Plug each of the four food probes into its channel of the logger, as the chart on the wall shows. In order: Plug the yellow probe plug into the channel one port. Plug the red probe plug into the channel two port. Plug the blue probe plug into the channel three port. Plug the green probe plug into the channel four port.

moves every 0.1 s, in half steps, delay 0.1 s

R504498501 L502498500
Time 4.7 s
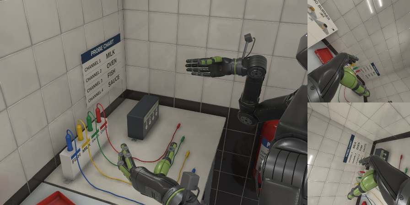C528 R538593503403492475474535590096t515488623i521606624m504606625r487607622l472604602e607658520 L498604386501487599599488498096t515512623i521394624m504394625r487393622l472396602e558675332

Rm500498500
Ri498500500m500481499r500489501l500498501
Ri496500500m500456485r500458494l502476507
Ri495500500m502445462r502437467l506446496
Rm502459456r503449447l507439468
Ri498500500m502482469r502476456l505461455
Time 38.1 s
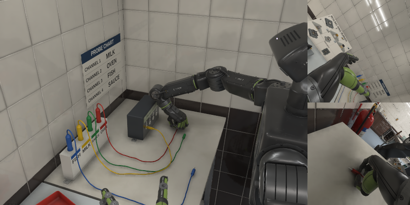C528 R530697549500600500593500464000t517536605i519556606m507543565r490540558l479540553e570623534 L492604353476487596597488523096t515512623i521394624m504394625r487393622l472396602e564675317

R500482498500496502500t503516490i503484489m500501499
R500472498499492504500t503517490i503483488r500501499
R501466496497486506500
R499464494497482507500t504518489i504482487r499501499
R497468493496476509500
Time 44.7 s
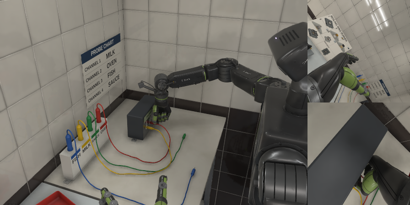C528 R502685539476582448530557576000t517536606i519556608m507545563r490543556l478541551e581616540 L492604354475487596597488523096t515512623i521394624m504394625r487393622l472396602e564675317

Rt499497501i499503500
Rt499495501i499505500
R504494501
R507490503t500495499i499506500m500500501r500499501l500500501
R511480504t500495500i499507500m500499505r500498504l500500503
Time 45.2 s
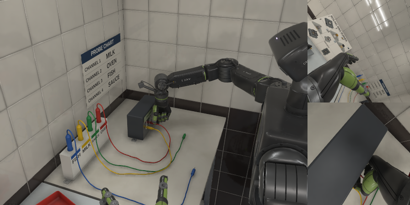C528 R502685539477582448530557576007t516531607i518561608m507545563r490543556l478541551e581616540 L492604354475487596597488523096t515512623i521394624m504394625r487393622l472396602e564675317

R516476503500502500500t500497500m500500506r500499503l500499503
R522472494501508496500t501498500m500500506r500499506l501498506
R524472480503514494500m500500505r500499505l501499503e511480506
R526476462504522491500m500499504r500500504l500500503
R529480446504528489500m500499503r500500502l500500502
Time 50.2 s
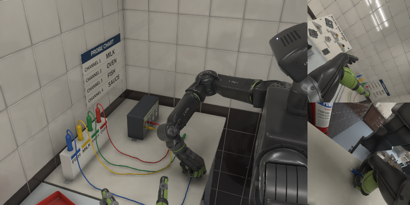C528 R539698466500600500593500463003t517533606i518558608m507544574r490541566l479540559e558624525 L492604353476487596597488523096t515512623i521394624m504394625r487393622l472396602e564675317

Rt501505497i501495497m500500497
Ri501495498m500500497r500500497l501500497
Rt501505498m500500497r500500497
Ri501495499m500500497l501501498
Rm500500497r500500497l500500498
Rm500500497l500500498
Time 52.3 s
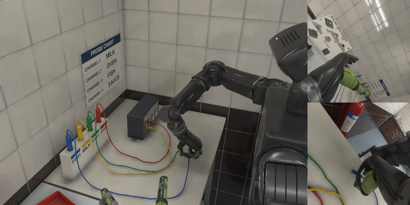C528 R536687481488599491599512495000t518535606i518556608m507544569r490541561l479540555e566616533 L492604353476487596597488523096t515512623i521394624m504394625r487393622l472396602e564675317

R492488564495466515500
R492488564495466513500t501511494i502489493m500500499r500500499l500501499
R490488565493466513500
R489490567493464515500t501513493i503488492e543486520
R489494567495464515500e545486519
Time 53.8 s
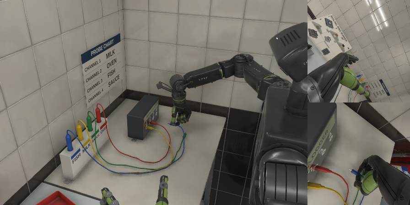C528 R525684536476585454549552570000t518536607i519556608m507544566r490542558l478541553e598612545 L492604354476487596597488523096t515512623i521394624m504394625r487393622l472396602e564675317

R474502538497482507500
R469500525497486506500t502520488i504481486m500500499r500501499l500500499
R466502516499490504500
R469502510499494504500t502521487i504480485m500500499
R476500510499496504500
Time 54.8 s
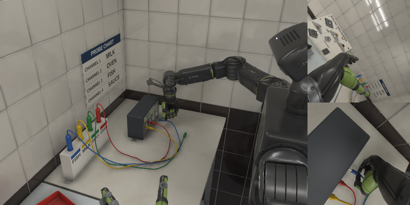C528 R513686547479582447530557576000t518536607i519556608m507545563r490543556l478541551e590615543 L492604354476487596597488523096t515512623i521394624m504394625r487393622l472396602e564675317

hold
hold
hold
hold
R495496505
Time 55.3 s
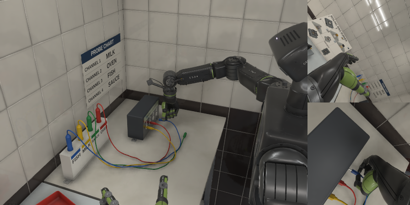C528 R513686547479582447530557576000t518536607i519556608m507545563r490543556l478541551e590615543 L492604354476487596597488523096t515512623i521394624m504394625r487393622l472396602e564675317

R490492508
R489494506
R487496504
R489498504
R493498505
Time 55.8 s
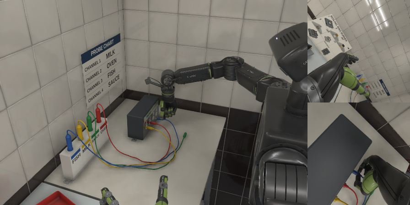C528 R511685549479582447530557576000t518536607i519556608m507545563r490543556l478541551e587615542 L492604354476487596597488523096t515512623i521394624m504394625r487393622l472396602e564675317

R496498501500500500500
hold
hold
hold
R496498501e492490498
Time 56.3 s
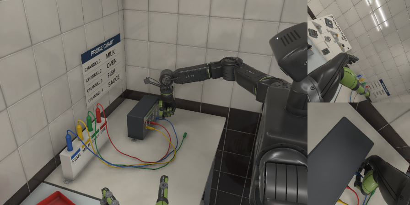C528 R509685550479582447531557576000t518536607i519556608m507545563r490543556l478541551e586615542 L492604354476487596597488523096t515512623i521394624m504394625r487393622l472396602e564675317

R493498503e488494498
hold
hold
hold
hold
R501496496
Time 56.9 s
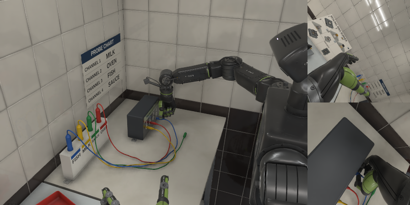C528 R509685550479582447531557576000t517536607i519556608m507545563r490543556l478541551e585614542 L492604353476487596597488523096t515512623i521394624m504394625r487393622l472396602e564675317

R507496493
R516496493
R518496491
R513496494
hold
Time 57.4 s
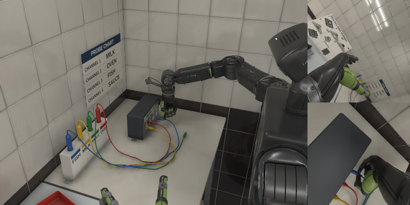C528 R511685548479582447530557576000t517536607i519556608m507545563r490543556l478541551e588614543 L492604354475487596597488523096t515512623i521394624m504394625r487393622l472396602e564675317

hold
hold
R494498501
R485496501
R485496503
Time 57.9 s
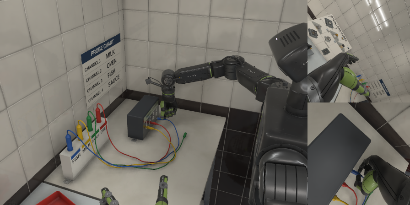C528 R511685549479582447530557576000t517536607i519556608m507545563r490543556l478541551e588614543 L492604354476487596597488523096t515512623i521394624m504394625r487393622l472396602e564675317

R487498504
R493498503
hold
R500498500500500500500
hold
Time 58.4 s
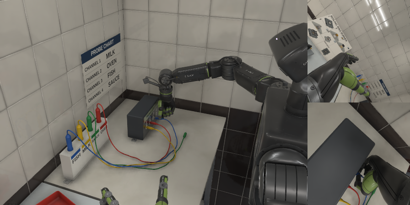C528 R508684549479582447530557576000t517536607i519556608m507545563r490543556l478541551e585614542 L492604354476487596597488523096t515512623i521394624m504394625r487393622l472396602e564675317

hold
R498498498501506504500
R497500495503510507500
R495500495502512509500
R493500495502512509500
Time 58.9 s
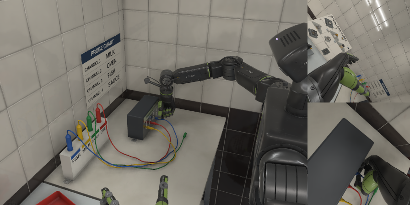C528 R508685549475582448532557575000t517536607i519556608m507545563r490543556l478541551e586614542 L492604354476487596597488523096t515512623i521394624m504394625r487393622l472396602e564675317

R488498498
R484498501502502502500t504521487i505479483l500500499
R481498503
R481496503
R479494502
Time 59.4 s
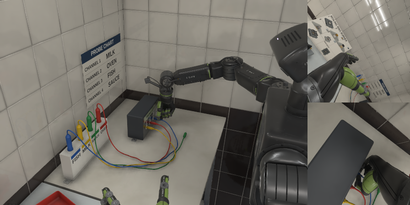C528 R506685549469582451535557574000t516536607i518556608m507545563r490543556l478541551e586615542 L493604353476487596597488523096t515512623i521394624m504394625r487393622l472396602e564675317

R479494502
R479496502
R484498501
R485496501
hold
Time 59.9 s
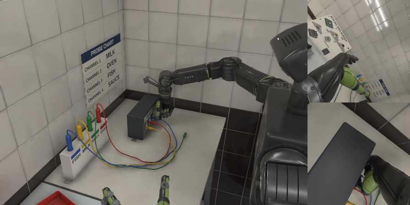C528 R505685550469582451535557574000t515536607i518556608m507545563r490543556l478541551e584615541 L493604353476487596597488523096t515512623i521394624m504394625r487393622l472396602e564675317

hold
R496496499
R505496497
R505498495
Rt505516490i504484488
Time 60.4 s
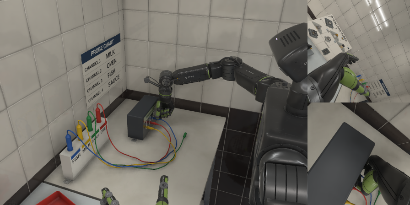C528 R505685550469581451534558574000t516536607i518556608m507545563r490543556l478541551e585615542 L492604354475487596597488523096t515512623i521394624m504394625r487393622l472396602e564675317

R503498496t501506498i501494497
R500498498t500499500i500501500
Rt499497500i499503500
Rt499494502i499505500
R504494501t500494500i499507500m500499505r500499502l500499503
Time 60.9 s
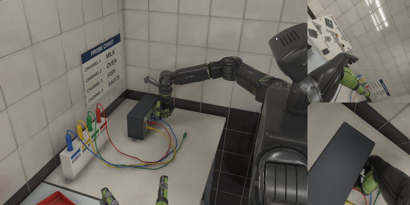C528 R505685550469581451534558574002t516535607i518558608m507545563r490543556l478541551e586615542 L492604354475487596597488523096t515512623i521394624m504394625r487393622l472396602e564675317

R508488502t501494499i499506499m499500506r500498506
R511480504500502500500t501495500i499506499m499500506r500499504l501498506
R517476505500504498500t501497500m500499505r500499503l501499503
R522472502501508496500m500499504r500500502
R525472497503514494500i500501500m500499504l500500502
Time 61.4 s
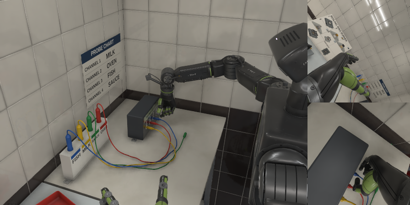C528 R508681550469582452536557574014t517526607i517567608m506544571r490541561l478539556e588613543 L492604354476487596597488523096t515512623i521394624m504394625r487393622l472396602e564675317

R527476489504522491500r500500502
R528480483505528487500r500500502
R527484477505532485500r500500502l501500502
R525486474505534483500r500500502
R526486472505534483500
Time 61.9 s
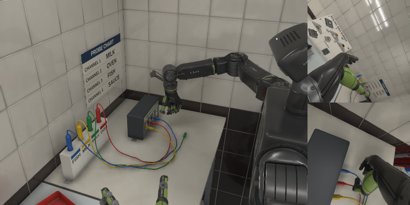C528 R514677547467586461556551566015t517526607i517568608m506544574r490541564l478539558e591610543 L492604354476487596597488523096t515512623i521394624m504394625r487393622l472396602e564675317

R525488474505534483500r500499501l500500501e489484496
R525492474505534483500
R523494474505534483500
R525502476505534483500
R525508478505534485500
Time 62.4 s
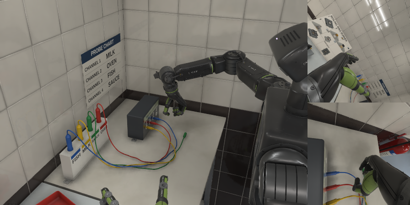C528 R521675540472593477583535543015t517526607i517568608m506544574r490540566l479539560e587608542 L492604354476487596597488523096t515512623i521394624m504394625r487393622l472396602e564675317

R523512476505534485500
R523516476503534482500
R523518478503534482500
R523518478505536483500
R523516478505536485500
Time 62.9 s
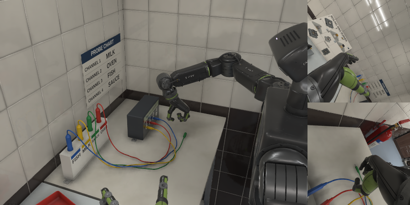C528 R528679535482598489597520514015t517526607i517568608m506544574r490540566l479539560e583610541 L492604354475487596597488523096t515512623i521394624m504394625r487393622l472396602e564675317

R522516480505534485500
R520518479505534485500
R520518479505534485500
R520514481505530487500
R518512483502524488500
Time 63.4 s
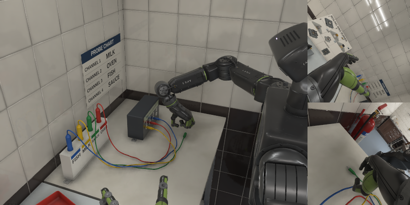C528 R533685529494600498598505482015t517526607i517568608m506544574r490540566l479539560e580613540 L492604353476487596597488523096t515512623i521394624m504394625r487393622l472396602e564675317

R512508488502516490500
R507504493501510494500
R505500497500506498500
hold
hold
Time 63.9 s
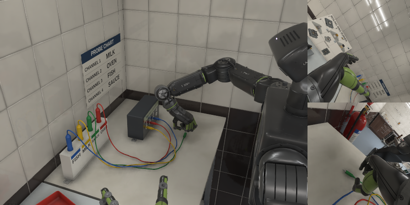C528 R536686527501600500596499471015t517526607i517568608m506544574r490540566l479539560e578615539 L492604353476487596597488523096t515512623i521394624m504394625r487393622l472396602e564675317

R504510503
R505524507
R506536509500502502500
R506540509502504502500
R507536505
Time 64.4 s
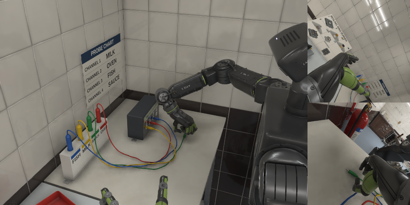C528 R536692529500600500595500470015t517526607i517568608m506544574r490540566l479539560e579617539 L492604353476487596597488523096t515512623i521394624m504394625r487393622l472396602e564675317

R504526501
R502516500e493502497
R502508500t500505499i500495500
R502506498
hold
